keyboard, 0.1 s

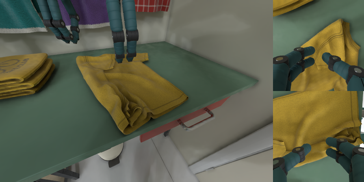R -32 74 217, 0 100 1, 30 1 -96, 27, tips 0 -22 146, 12 21 147, -12 21 147. L -195 64 321, -2 100 6, 8 -6 100, 13, tips 0 15 145, 12 -15 146, -12 -15 146. Base. Head -15 42. Camera 1043, 0 67 74, 100 0 0

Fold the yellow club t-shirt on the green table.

R> d6 f1 w18 e1 L> a5 r2 s8 k1 e4
